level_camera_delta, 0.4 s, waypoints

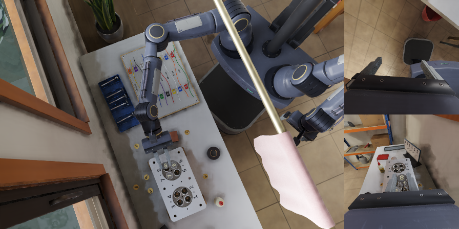R -27 1128 17, 30 44 -84, -94 0 -34, 26. L 496 1151 160, 0 100 0, -72 0 69, 110. Base. Camera 1365, 0 98 19, 100 0 0

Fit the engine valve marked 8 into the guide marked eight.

R505520490490506497474 L500500500500500500500 B500500501
